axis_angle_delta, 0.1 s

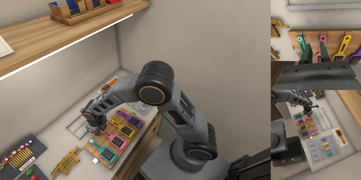R 457 218 83, 2 5 -100, 32 -95 -4, 25. Base. Camera 89 321 759, 47 -49 -73, -71 -70 1

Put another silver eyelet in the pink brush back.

position: -0.3 -5.2 0.0; rotation: 0.24 -0.09 0.97 8.3
base: 0.0 0.0 0.0
